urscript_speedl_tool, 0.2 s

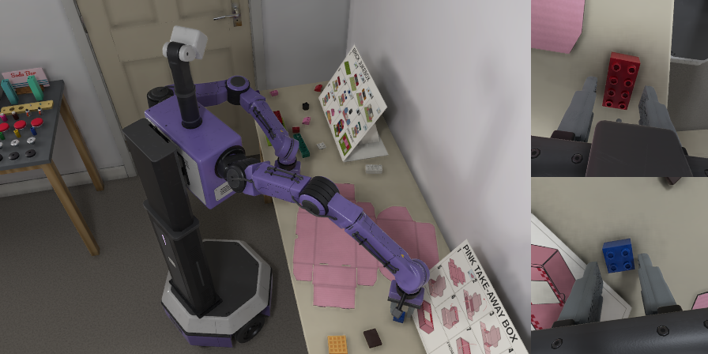R 344 1433 721, 1 100 0, -94 0 33, 39. L 11 1437 1241, 0 100 1, -99 0 14, 47. Base. Camera 1479, -4 74 67, 100 5 0

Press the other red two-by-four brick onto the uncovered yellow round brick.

speedl(in_tool([0.000, 0.000, 0.000, 0.00, 0.00, 0.00]), a=5) # right
rq_move(149) # right
speedl(in_tool([0.001, 0.000, 0.064, 0.00, 0.00, 0.02]), a=5) # left
rq_move(126) # left
set_base([0.000, 0.000, 0.00])
